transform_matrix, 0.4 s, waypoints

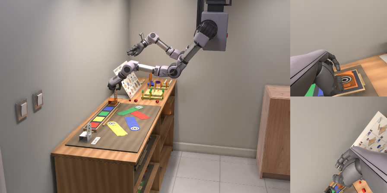R 655 -171 359, 27 96 -9, 70 -26 -67, 18, tips 15 30 124, 22 63 125, 5 63 125, -11 40 66, -27 38 59. L 672 202 138, 5 -27 -96, -98 -19 0, 4, tips 15 -33 108, 22 -60 109, 5 -43 75, -11 -40 66, -27 -38 60. Base. Camera -26 2465 853, 20 -93 -31, -98 -21 0
right matrix: 0.662 0.700 0.268 0.655 -0.116 -0.258 0.959 -0.171 0.741 -0.666 -0.090 0.359; gripper: 0.018; thumb: 0.015 0.030 0.124; index: 0.022 0.063 0.125; middle: 0.005 0.063 0.125; ring: -0.011 0.040 0.066; little: -0.027 0.038 0.059
left matrix: 0.187 -0.981 0.055 0.672 -0.942 -0.195 -0.275 0.202 0.280 0.000 -0.960 0.138; gripper: 0.004; thumb: 0.015 -0.033 0.108; index: 0.022 -0.060 0.109; middle: 0.005 -0.043 0.075; ring: -0.011 -0.040 0.066; little: -0.027 -0.038 0.060
base: 0.000 0.000 0.000

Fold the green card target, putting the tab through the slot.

right gripper: 0.019; index: 0.022 0.064 0.125
left matrix: 0.086 -0.996 0.033 0.628 -0.970 -0.091 -0.226 0.204 0.228 -0.012 -0.974 0.150; gripper: 0.023; thumb: 0.015 -0.019 0.108; index: 0.023 -0.075 0.109; ring: -0.012 -0.040 0.065
